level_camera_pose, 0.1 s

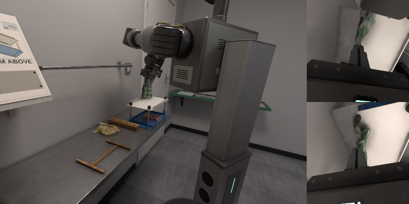R -11 210 1309, -30 95 -11, 88 24 -41, 3. L -48 209 1230, -13 95 27, 88 24 -41, 4. Base. Camera 487, 2 28 96, 100 -7 0
R497553577470595489588524459003 L488552558487595527588524459004 B500500500

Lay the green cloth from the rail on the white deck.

R500554576467594491587527460004 L491554556484594529587527459004
